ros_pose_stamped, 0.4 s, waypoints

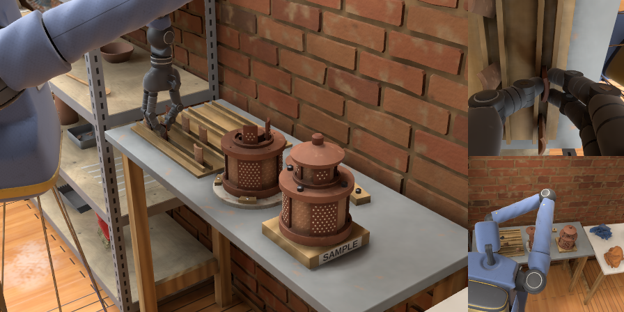R 452 171 61, -6 -2 -100, -91 -40 7, 1, tips 0 -13 178, 15 10 179, -15 10 179. Base. Camera 332 -1576 826, 16 88 -45, 98 -20 -3
pose: {position: {x: 0.4523, y: 0.1708, z: 0.0612}, orientation: {x: 0.836, y: -0.548, z: -0.020, w: 0.027}}
gripper: {position: 0.0007}
thumb: {thumb_x: 0.0000, thumb_y: -0.0130, thumb_z: 0.1776}
index: {index_x: 0.0152, index_y: 0.0104, index_z: 0.1790}
middle: {middle_x: -0.0152, middle_y: 0.0100, middle_z: 0.1791}
base: {forward: 0.0000, left: 0.0000, turn_left: 0.000}

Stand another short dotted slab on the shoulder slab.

pose: {position: {x: 0.4529, y: 0.1712, z: 0.0636}, orientation: {x: 0.836, y: -0.548, z: -0.020, w: 0.027}}
gripper: {position: 0.0000}
thumb: {thumb_x: 0.0000, thumb_y: 0.0010, thumb_z: 0.1707}
index: {index_x: 0.0152, index_y: 0.0024, index_z: 0.1740}
middle: {middle_x: -0.0152, middle_y: 0.0019, middle_z: 0.1741}
base: {forward: 0.0000, left: 0.0001, turn_left: 0.001}
